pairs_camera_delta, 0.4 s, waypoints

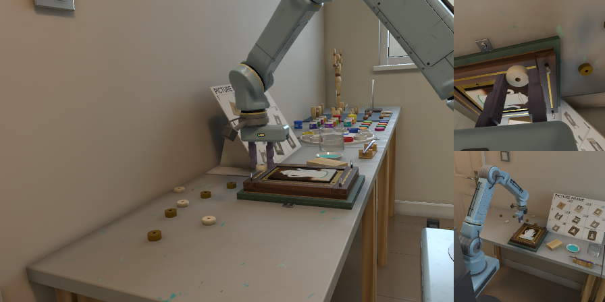R 69 27 885, 7 98 20, -89 -2 45, 28. Base. Camera 304, -7 -98 -20

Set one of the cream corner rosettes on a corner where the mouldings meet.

position x=-14 y=-7 z=+60 rotation rx=+0.6 ry=-0.2 rz=+0.1 grip=-28 | base forward=+0 left=+0 turn_left=+0.0
